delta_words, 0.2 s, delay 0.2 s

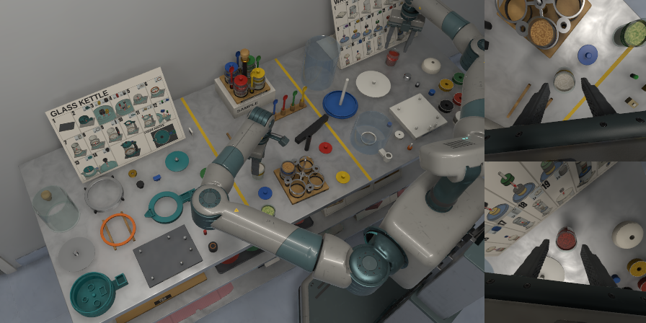R 636 1409 1401, -1 100 0, 96 1 -28, 66. L 53 1418 843, 0 100 0, -28 0 -96, 66. Base. Camera 2291, 0 86 51, 100 0 0

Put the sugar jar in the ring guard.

R down 1 L right 1 down 35 away 2 tipaway 0 B500500500
